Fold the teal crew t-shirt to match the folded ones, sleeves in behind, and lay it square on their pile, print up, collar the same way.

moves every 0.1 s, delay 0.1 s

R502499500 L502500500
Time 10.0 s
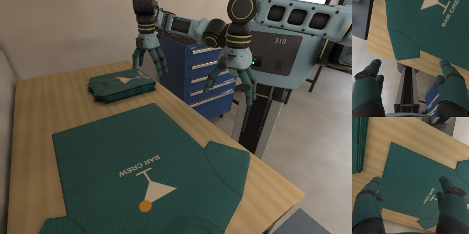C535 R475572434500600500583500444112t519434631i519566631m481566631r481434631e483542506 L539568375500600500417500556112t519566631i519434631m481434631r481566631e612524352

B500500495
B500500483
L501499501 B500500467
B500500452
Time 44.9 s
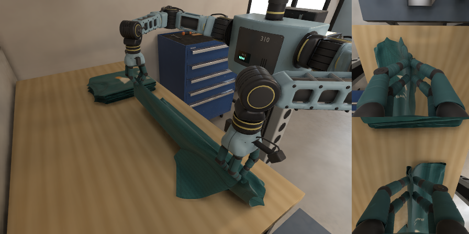C535 R457595456499600499584501554001t518494632i519511631m481509632r481493632e493540523 L538595329500600499416499446000t519507631i519491631m481493632r481509632e614540330

R522475514 L522475514
R522476514 L522476514
R522477514 L522477514
R522478514 L522478514
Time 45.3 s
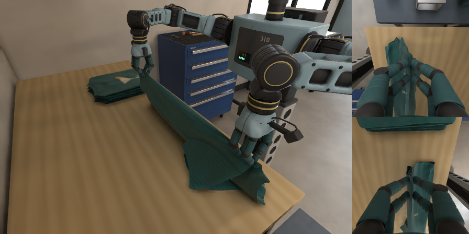C535 R464587461499600499584501554001t518494632i519511631m481509632r481493632e496539530 L545587333500600499416499446000t519507631i519491631m481493632r481509632e621538330

R522480514 L522479514
R521481514 L521481513
R520483514 L520483512
R519484513 L520485512
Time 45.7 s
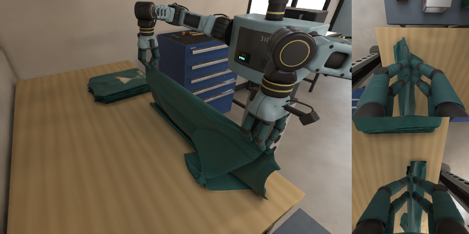C535 R471580465499600499584501554001t518494632i519511631m481509632r481493632e500539535 L552580338500600499416499446000t519507631i519491631m481493632r481509632e627537330

R518486512 L519485511
R517487511 L518487511
R516489510 L516489510
R515490509 L515490509
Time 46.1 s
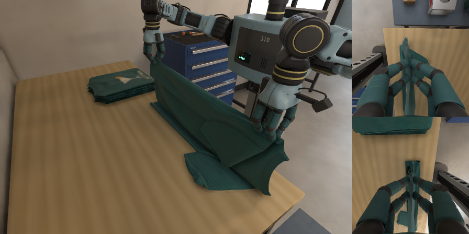C535 R477575469500600499584501554001t518494632i519511631m481509632r481493632e502539539 L558576342500600499416499446000t519507631i519491631m481493632r481509632e632537331

R513492508 L513491508
R511493508 L511493507
R508495505 L508495505
R504497503
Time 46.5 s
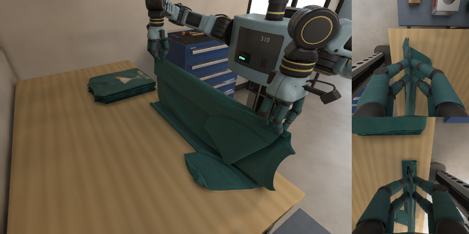C535 R481573472500600499584500554001t518494632i519511631m481509632r481493632e504540541 L562573344500600500416500446000t519507631i519491631m481493632r481509632e635538331

hold
hold
hold
hold
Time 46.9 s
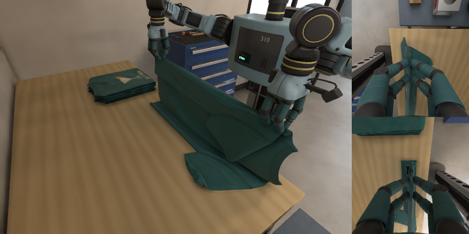C535 R481572472500600500584500554001t518494632i519511631m481509632r481493632e505540542 L563572345500600500416500446000t519507631i519491631m481493632r481509632e635538331

hold
hold
hold
hold
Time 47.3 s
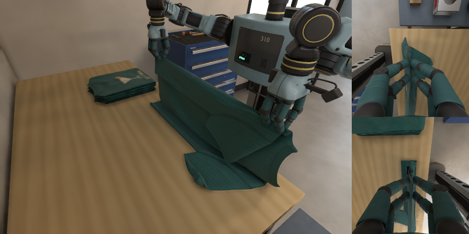C535 R481572472500600500584500554001t518494632i519511631m481509632r481493632e505540542 L563572345500600500416500446000t519507631i519491631m481493632r481509632e635538332

hold
hold
hold
hold
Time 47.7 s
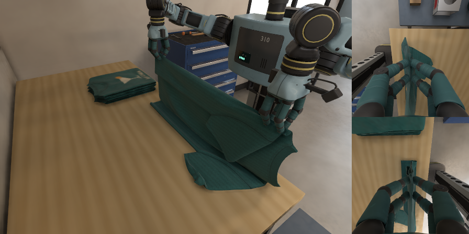C535 R481572472500600500584500554001t518494632i519511631m481509632r481493632e505540542 L563572345500600500416500446000t519507631i519491631m481493632r481509632e635538331

hold
hold
hold
hold
hold
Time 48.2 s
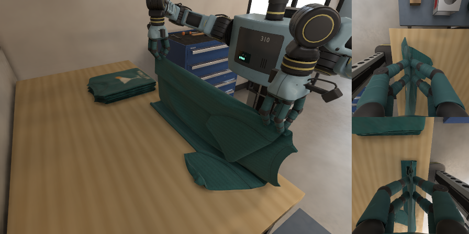C535 R481572472500600500584500554001t518494632i519511631m481509632r481493632e505540542 L563572345500600500416500446000t519507631i519491631m481493632r481509632e635538331

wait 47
R501504500 L501504500
R501508500 L500508500
R500512500 L500512500
R499513500 L499513500
R498512499e500498499 L498513499
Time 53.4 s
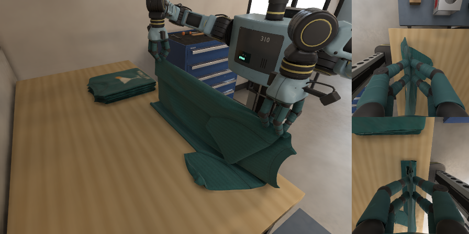C535 R481575472500600500584500554001t518494632i519511631m481509632r481493632e505540542 L562575345500600500416500446000t519507631i519491631m481493632r481509632e635538331

R496512498 L496512497
R493510495 L493511495
R489510493 L490510493
R486510491 L487509491
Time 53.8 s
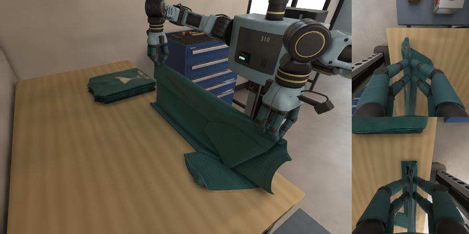C535 R480579471500600500584500554001t518494632i519511631m481509632r481493632e504540542 L561579344500600500416500446000t519507631i519491631m481493632r481509632e634539331

R484510490 L484510490
R484511490 L484511490
R485512491 L485512490
R485514491 L486514490
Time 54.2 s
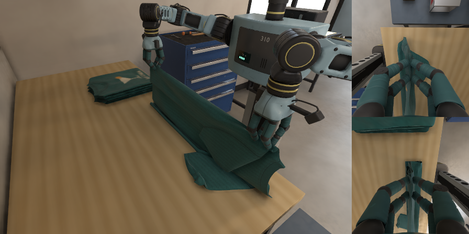C535 R474583467501600500584499554001t518494632i519511631m481509632r481493632e502539538 L555583340501600500416501446000t519507631i519491631m481493632r481509632e630539330

R486515491500500500500 L486515491500500500500e486497499
R486517491 L486517491
R486518491 L486518491500500500500
R486519491501500500500 L486519490500500500500
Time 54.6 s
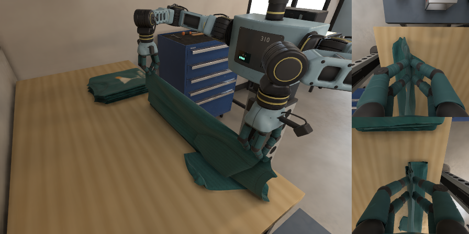C535 R470587464501600500584499554001t518494632i519511631m481509632r481493632e499539534 L551587337501600500416501446000t519507631i519491631m481493632r481509632e626539330

R486519491 L486519491501500499500
R486520491501500499500 L486520491
R486520491 L486521491
R486521491500500499500 L486521491500500499500
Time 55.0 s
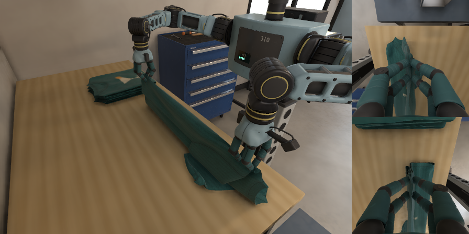C535 R464595461502600501584497554001t518494632i519511631m481509632r481493632e496540529 L545595334503600502416503446000t519507631i519491631m481493632r481509632e620540330

R485520491500500499500 L486520490
R485520491 L485520490500500499500
R485520491501500499500 L485520491501500499500
R486521491 L486521491
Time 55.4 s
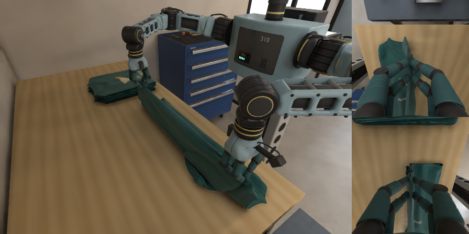C535 R459602457504600502584495554001t518494632i519511631m481509632r481493632e493541524 L540602330504600502416505446000t519507631i519491631m481493632r481509632e614541330

R486521491 L486521491
R486520491501500500500e493504479 L486520490500500499500
R486520491501500499500e493505477 L486520491
R486519491e493506476 L486519491501500499500
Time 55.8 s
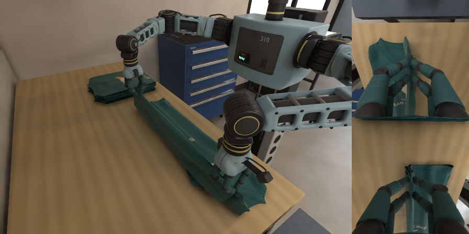C535 R454609454506600503584494554001t518494632i519511631m481509632r481493632e490543517 L535609327505600503416506446000t519507631i519491631m481493632r481509632e608544330

R486519491501500499500e494506475 L486519491501500499500
R486518491e495509477 L486518491501500499500
R486517491501500499500e496509475 L486517491500500499500
R486516491 L487516491500500499500
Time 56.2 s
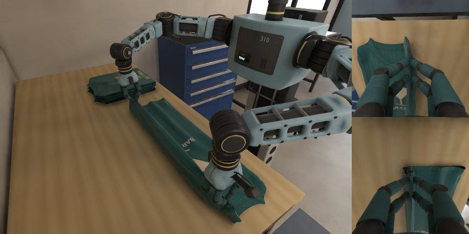C535 R448616451508600505584491554001t518494632i519511631m481509632r481493632e488545509 L529616323508600505416509446000t519507631i519490631m481493632r481509632e600547332

R487516492501500499500 L487516492500500499500
R488515492501500499500 L487515492501500499500
R488514492 L487514492
R488513492 L488514492500500499500
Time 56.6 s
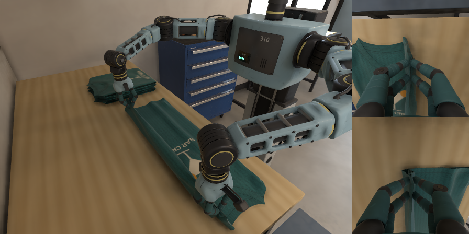C535 R444621448509599506583489554001t518494632i519511631m481509632r481493632e487549501 L525621321509599506416511446000t519507631i519490631m481493632r481509632e593550335

R488512493500500500500 L489513493
R489512493 L490512493
R490511493 L490510493
R491510494 L490509494
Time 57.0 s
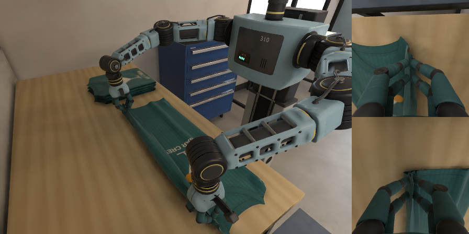C535 R439626445511599506583488554001t518494632i519511631m481509632r481493632e487552493 L521626318511599507417513446000t519507631i519490631m481493632r481509632e585553338

R491508494 L491509494
R492508495 L492508495
R493507495 L494507496
L496504498
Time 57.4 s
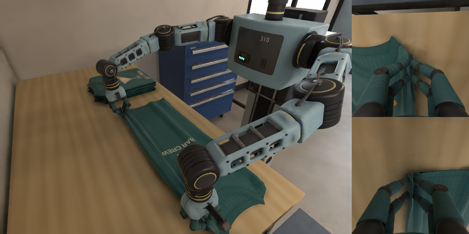C535 R435630442511599506583487554001t518494632i519511631m481509632r481493632e489556485 L517630315511599507417513446000t519507631i519490631m481493632r481509632e579557343

hold
hold
hold
hold
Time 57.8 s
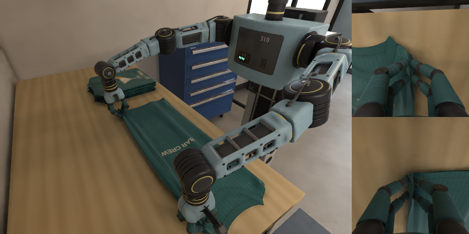C535 R434631441511599506583488554001t518494632i519511631m481509632r481493632e490558481 L515631314510599507417512446000t519507631i519490631m481493632r481509632e576558346

R501499500500500501500t500526483i500462474m500463473r500538471 L501499500500500501500t500475484i500537474m500536473r500463473
R500499500499500502500t500516490i500473484m500474483r500526482 L500498500499500502500t500484490i500526484m500525483r500474483
R499498500t500497497i500495495m500496495r500502494 L500498499t500502497i500504495m500502495r500496495
R499498500498500503500t500485499i500510499m500512499r500486498 L499498499498500502500t500514500i500489499m500487499r500512499
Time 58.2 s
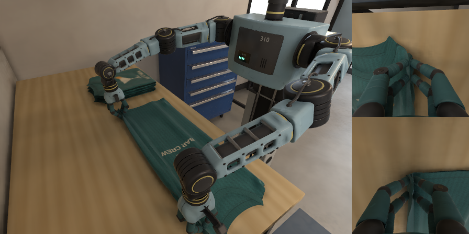C535 R434631441509599506583489554001t518493631i519511631m481509631r481493632e490557481 L515631314509599506416511446001t519507631i519490631m481492632r481509632e576558345

R499497499t500484500i500513500m500514500r500484499 L498498499498500503500t500515501i500486500m500485500r500514500
R498497498498500503500t501485501i500514501m500516501r500484500 L497497498498500503500t500514501i500485502m500484501r500516501
R497497498498501503500t500495501i500507501m500507501r500493501 L497497498498500504500t500505500i500493501m500493500r500507500
R497496497497500504500i500502500m500502500r500499500 L497496498498500504500i500498500r500502500
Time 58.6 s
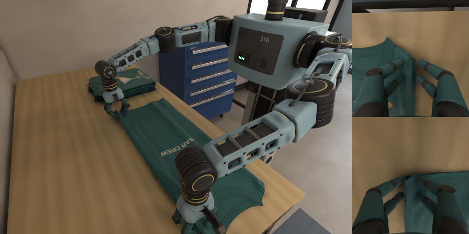C535 R432631440506600504584493554029t519477631i519522631m481522631r481477631e489557483 L513631313506600504416507446029t519523631i519478631m481477631r481522631e577557345

R496495497497500505500t500502500m500499500 L496495498497500505500t500499500m500501500r500499500
R496494497497500505500t500503499i500495499m500494499r500505499 L495493497497500505500t500499500i500501500m500501500
R495492497497500505500t500507498i500489497m500488497r500511497 L495491497496500505500
R495489497496500505500t500500501i500500501m500500501r500500501 L495489497497500505500
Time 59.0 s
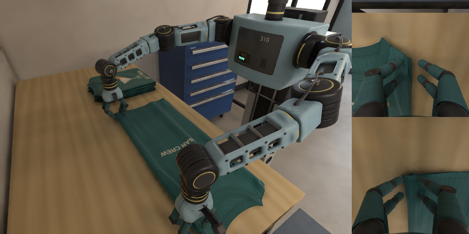C535 R430629439501600501584499554026t518479631i519521630m481521631r481479630e489556485 L511629312501600501416501446028t519522631i519478631m481477631r481523631e579556343

R495485497496500505500t500498501i500503501m500503501r500497501 L495486496497500505500
R496482497497500505500 L496483497497500505500
R498479499498500504500 L498478498
R500477500 L501477500
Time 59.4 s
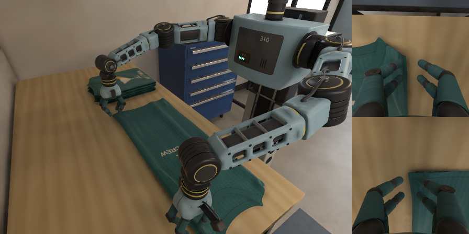C535 R428625438496600497584505554026t518478631i519521631m481520631r481479631e488553488 L509625310496600497416495446028t519522631i519478631m481478631r481522631e581554341

R502483501m500501500 L502482501
R502490501 L502490502500500501500
hold
L501499501
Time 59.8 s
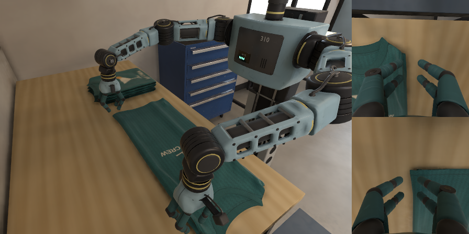C535 R428619438494600496584507554027t518478631i519522631m481522631r481478631e488550490 L509619310494600496416493446028t519522631i519478631m481478631r481522631e583551340

hold
hold
R505497498500498500500t500488500i500512500m500512500r500488500 L505497507500498500500t500512500i500487500m500488500r500512500
R509495495500495500500t500479500i500521500m500521500r500479500 L508494512500495500500t500521500i500479500m500479500r500521500
R513493492500492500500 L511492517500492500500m500481500r500519500
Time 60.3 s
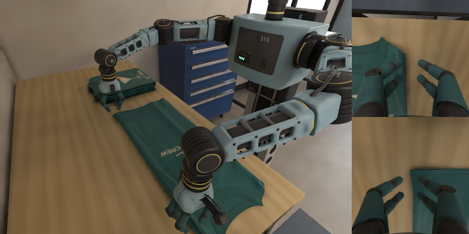C535 R428619437494600496584507555032t518476631i519523631m481524631r481477631e488550490 L509619311494600496416493445032t519524631i519476631m481476631r481524631e584551339

R515491490500490500500i500513500r500487500 L513491520501490500500
R517491488500488500500 L514491524501488500500
R519491487501487500500 L515490527501487499500
R520491485501485499500 L516490530501485499500e514490494
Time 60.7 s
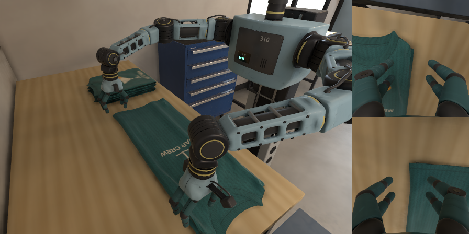C535 R432617434494600496577507563068t518457631i519542631m481542631r481458631e487548492 L513616317494600495423493437068t519543631i519458631m481458631r481542631e590548336

R522491483501484499500 L516490532502484499500e514490495
R523491481500483499500 L516490535502483500500e511489496
R524492480500482500500 L516491537502482499500e510491497
R525493479501481500500 L516491540502481499500
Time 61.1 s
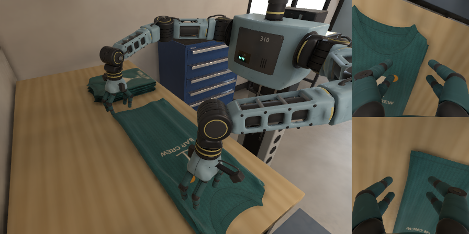C535 R439614428496600496564506576069t518457631i519543631m481542631r481457631e488546491 L518613327495600495436493424069t519543631i519457631m481457631r481543631e596544333

R525493478501480500500 L515493542502480499500
R525494477501480499500 L514494544502479499500
R526495475501479499500 L513496545502479499500
R526497474501478500500 L511497546502478499500
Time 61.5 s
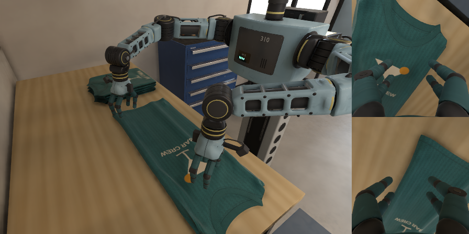C535 R447612421497600497545505589070t518457631i519543631m481542631r481457631e488545488 L522611341496600496455495411069t519543631i519457631m481457631r481543631e599541332

R526499473501478500500 L510498548502478499500
R526501473501478500500 L508500549502478500500
R526502473500478499500 L507502550502478500500
R525503473500478499500 L505504549502478500500
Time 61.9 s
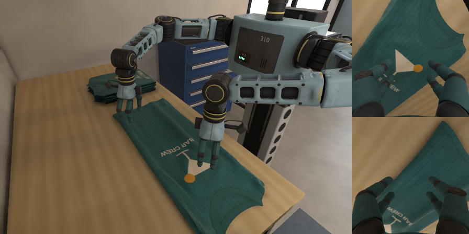C535 R456611411498600497521503598070t518457631i519543631m481542631r481457631e489545482 L526610357498600496479496402069t519543631i519457631m481457631r481543631e598540333

R525505472500478500500 L504506549502478499500
R523507472501479500500 L502507548501479499500
R523508473501480500500 L501508548501480499500e472499514
R521508473501480500500 L499509546501480500500
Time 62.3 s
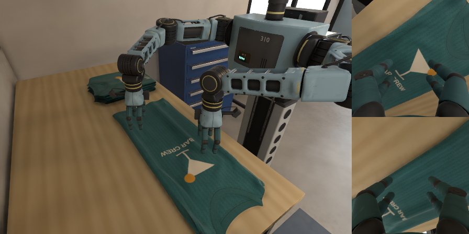C535 R464613402499600498495502600070t518457631i519543631m481542631r481457631e491547474 L527612373499600497505497400069t519543631i519457631m481457631r481543631e591540336

R521509474500481500500 L498510545502481500500
R519510475500482500500 L497511543502482500500
R518510476500483500500 L497512541502483500500
R516510478500484500500 L496512538501484500500
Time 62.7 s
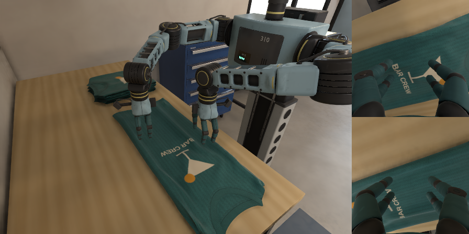C535 R470616394500600499476501597070t518457631i519543631m481542631r481457631e495549465 L526615386500600498525498403069t519543631i519457631m481457631r481543631e582541341

R515510480500485500500 L496511535501485500500
R513508483500488500500 L496510530501488500500
R511507486500490500500 L499509533502493500500e477475527
R509506488500492500500 L498508524502493500500e476430549
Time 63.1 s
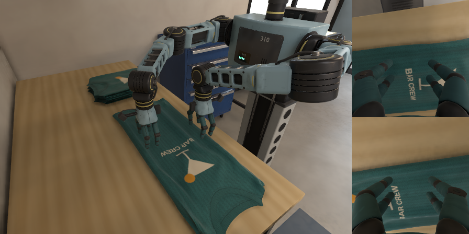C535 R475620386500600500458500591070t518457631i519543631m481542631r481457631e500552457 L524619399501600499542499409069t519543631i519457631m481457631r481543631e574543347

R508506489500492500500 L496507517500491501500e478420560
R507505491500493501500 L494505509499490501500e485438557
R506504494500495501500 L495502505500493501500e492468536
Le497487517
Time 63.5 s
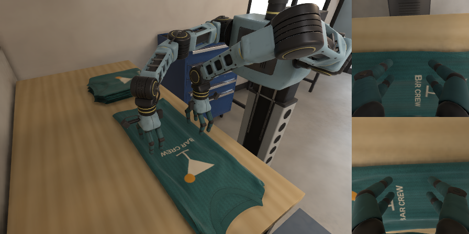C535 R478622381501600500449500586070t518457631i519543631m481542631r481457631e505554452 L524622408501600500550500414069t519543631i519457631m481457631r481543631e566522364

L500500500
hold
hold
hold
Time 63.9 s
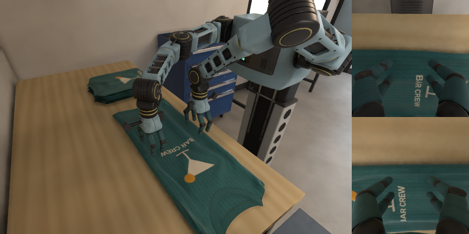C535 R479623380500600501446500584070t518457631i519543631m481542631r481457631e506555450 L522623408500600501554500416069t519543631i519457631m481457631r481543631e565519369

hold
R499505500 L500506500
R497512499 L499512499
R497516498 L499516499
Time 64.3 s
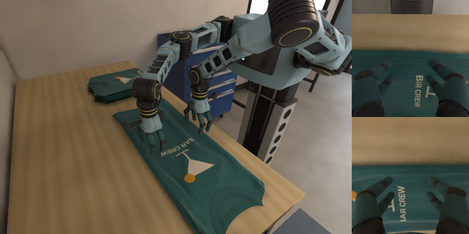C535 R478623380500600500446500584070t518457631i519543631m481542631r481457631e506555450 L522623408500600500554500416069t519543631i519457631m481457631r481543631e565519369

R497517498 L500517500
R498515499 L500515501
R500513501 L501513501e494505507
R501510502 L502510500
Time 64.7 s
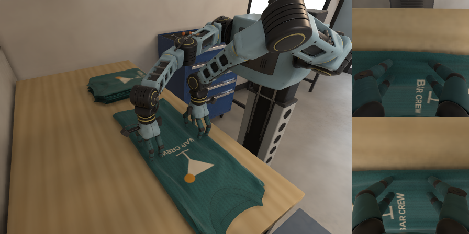C535 R477629379501600500446500584070t518457631i519543631m481542631r481457631e512559445 L522629408501600501554500416069t519543631i519457631m481457631r481543631e563522370

R501508502 L501508500
R501506502 L501506500
R502504501 L500505500
hold
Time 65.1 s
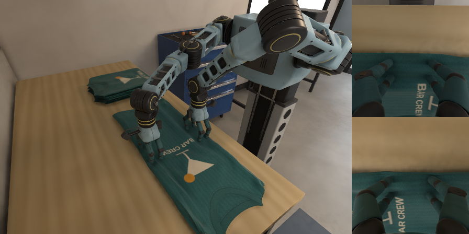C535 R476632379500600500446500584070t518457631i519543631m481542631r481457631e516561443 L522632408501600500554500416069t519543631i519457631m481457631r481543631e562523371

R502502502
hold
hold
L501501501
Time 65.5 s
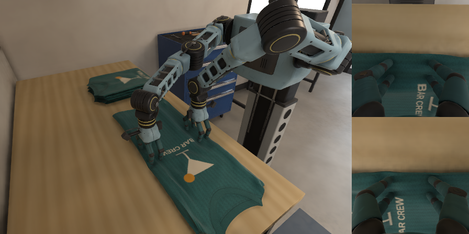C535 R477633379500600500446500584070t518457631i519543631m481543631r481457631e517562442 L522633408500600500554500416070t519543631i519457631m481457631r481543631e561523372

Rt501499500m500501500
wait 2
Rt500504500i500495500m500495500r500505500 Lt500494500i500505500m500505500r500495500
hold
R502502502t500505500i500495500e505503497 Li500505500m500505500r500495500
Rt500505500i500495500m500495500r500505500 Lt500495500i500505500m500505500r500495500
